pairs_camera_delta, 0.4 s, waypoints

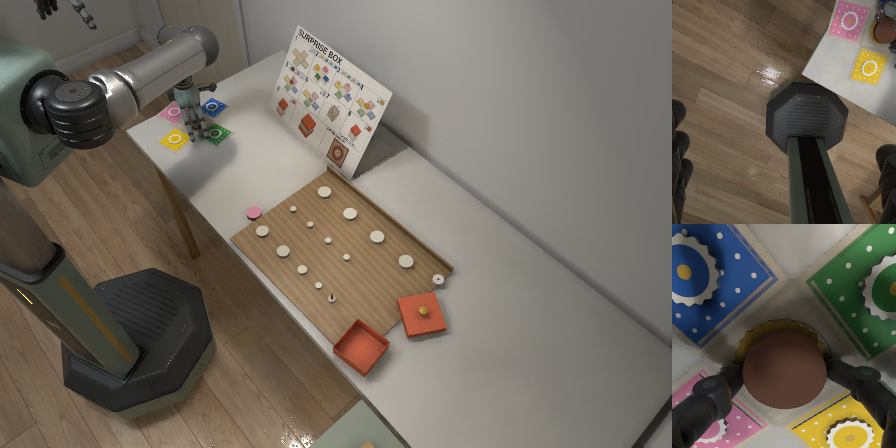R -472 -348 1744, -2 57 82, 36 77 -53, 55, tips 0 -37 145, 23 89 139, 0 36 146, -23 89 138. L -730 -567 1438, -1 58 82, 91 34 -23, 126, tips 0 76 145, 23 -74 147, 0 -74 147, -23 -74 147. Base. Camera 1252, 1 -58 -82

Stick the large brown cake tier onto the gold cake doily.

R: position x=+5 y=-14 z=-34 rotation rx=-0.1 ry=+0.8 rz=+1.0 grip=+13 thumb thumb_x=+0 thumb_y=-8 thumb_z=+0 index index_x=+0 index_y=+6 index_z=-4 middle middle_x=+0 middle_y=+7 middle_z=+0 ring ring_x=+0 ring_y=+6 ring_z=-4 | L: position x=+0 y=+0 z=+0 rotation rx=+0.0 ry=-0.1 rz=+0.0 | base forward=+0 left=+0 turn_left=+0.0
